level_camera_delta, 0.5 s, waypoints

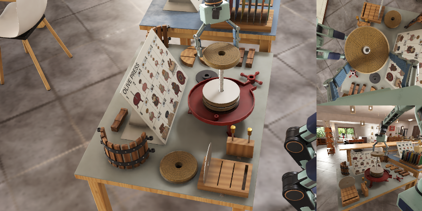R 138 958 1269, 7 96 -26, -97 0 -25, 129. Base. Camera 1274, -6 69 72, 100 9 0

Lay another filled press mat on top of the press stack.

R501517501499500500492 B500500500
